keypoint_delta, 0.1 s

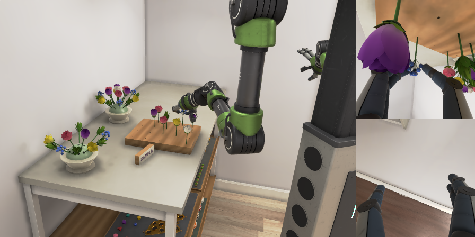R 635 309 1456, -5 22 97, -39 -90 18, 126, tips 0 -75 146, 12 74 147, -12 74 147. L 41 511 1304, -18 63 76, -97 0 -24, 23, tips 0 22 146, 12 -18 147, -12 -19 147. Base. Camera 1471, 1 39 92, 100 -3 0

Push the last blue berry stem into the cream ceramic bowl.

R500500500i500500500m500500500 L500500500516500504484500496t500493498i500502499m500503499 B500500500
